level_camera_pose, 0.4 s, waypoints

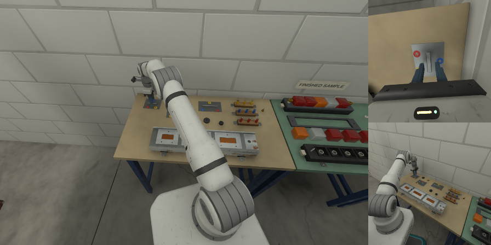R -209 708 750, 0 100 0, 9 0 100, 28. Base. Head -15 52. Camera 747, 0 78 62, 100 0 0
R448677438500600500509500600028 B500500500 E500500

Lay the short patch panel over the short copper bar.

R448682437500600500510500599028
